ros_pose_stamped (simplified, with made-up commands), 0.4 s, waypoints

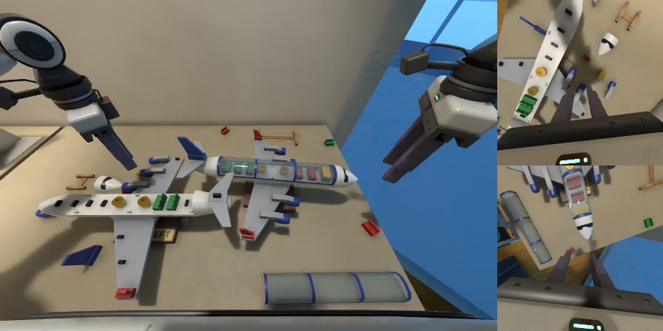R 382 -312 201, 0 0 -100, 87 -50 0, 45. L 450 320 153, 1 -1 -100, 78 62 0, 31. Base. Head 0 49. Camera 148 0 476, 66 0 -75, 0 -100 0
right_pose: {position: {x: 0.3823, y: -0.3120, z: 0.2009}, orientation: {x: -0.865, y: -0.502, z: 0.001, w: 0.000}}
right_gripper: {position: 0.0455}
left_pose: {position: {x: 0.4495, y: 0.3204, z: 0.1531}, orientation: {x: 0.435, y: 0.900, z: -0.001, w: 0.006}}
left_gripper: {position: 0.0313}
base: {forward: 0.0000, left: 0.0000, turn_left: 0.000}
head: {pan: -0.001, tilt: 0.851}

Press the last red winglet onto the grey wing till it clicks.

right_pose: {position: {x: 0.3823, y: -0.3120, z: 0.2007}, orientation: {x: -0.865, y: -0.502, z: 0.001, w: 0.000}}
left_pose: {position: {x: 0.4385, y: 0.3735, z: 0.1290}, orientation: {x: 0.149, y: 0.989, z: -0.002, w: 0.003}}
head: {pan: -0.002, tilt: 0.851}
